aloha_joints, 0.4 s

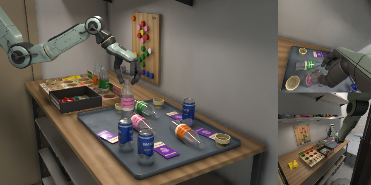R joints 73 27 91 -1 -81 1, 289 -627 180, 0 0 -100, 27 -96 0, 30, tips 19 32 149, 31 82 150, 8 82 150, -13 49 79. Torso joints 693. Base. Camera -825 -1163 523, 87 38 -31, 40 -92 0
[1.271, 0.469, 1.594, -0.022, -1.416, 0.023, 0.26, 0.019, 0.032, 0.149, 0.031, 0.082, 0.150, 0.008, 0.082, 0.150, -0.013, 0.049, 0.079, 0.693, 0.000, 0.000, 0.000]

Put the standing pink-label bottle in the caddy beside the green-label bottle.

[1.272, 0.465, 1.593, -0.022, -1.409, 0.024, 0.13, 0.019, 0.041, 0.149, 0.031, 0.072, 0.150, 0.008, 0.074, 0.150, -0.013, 0.049, 0.080, 0.693, 0.000, 0.000, 0.000]
